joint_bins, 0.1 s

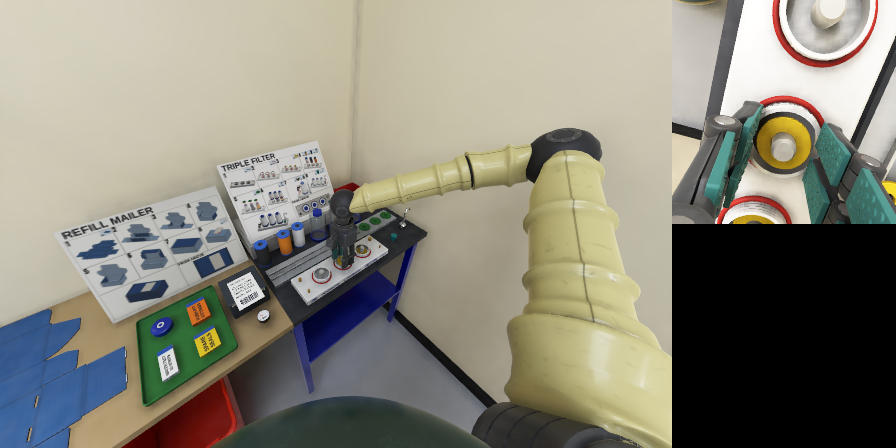R joints 113 47 54 116 96 67 -48, 657 -205 862, 0 0 -100, 93 37 0, 44. Torso joints 604. Base. Head -16 39. Camera 132 -25 1464, 75 -22 -63, -28 -96 0

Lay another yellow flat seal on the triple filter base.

128 128 128 128 128 128 127 113 128 128 128 128 128 128
